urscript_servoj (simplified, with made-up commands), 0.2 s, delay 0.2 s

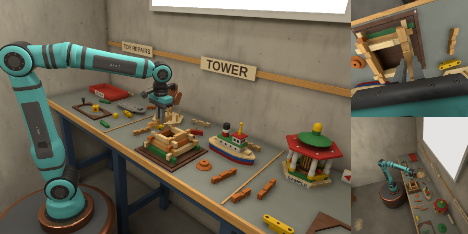R joints 11 -12 113 0 79 -34, 520 -84 146, 0 1 -100, -40 92 1, 15. Base. Camera 155 -1129 636, 36 85 -40, 93 -38 4
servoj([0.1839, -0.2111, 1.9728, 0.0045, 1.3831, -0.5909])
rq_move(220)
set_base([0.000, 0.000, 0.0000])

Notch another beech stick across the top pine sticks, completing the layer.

servoj([0.2121, -0.1748, 1.9499, -0.0026, 1.3661, -0.6281])
rq_move(255)
